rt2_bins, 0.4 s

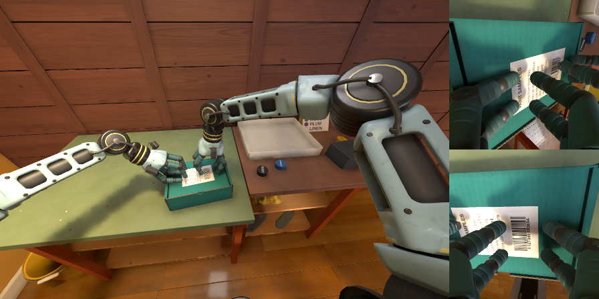R 514 -45 106, 1 16 -99, -2 -99 -16, 38, tips 19 -27 131, 19 28 131, -19 27 131, -19 -27 131. L 514 53 99, 1 -67 -74, -1 -74 67, 10, tips 19 14 131, 19 -12 131, -19 -13 131, -19 14 131. Base. Head -13 40. Camera 135 -19 510, 75 -17 -64, -22 -97 0

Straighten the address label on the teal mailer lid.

0 128 105 127 135 128 130 167 128 128 128 128 128 128 128 128 128 128 128 128 130 124 129 128 128 128 187 128 128 128 128 126 128 128 128 128 128 128 128 128 128 128 128 128
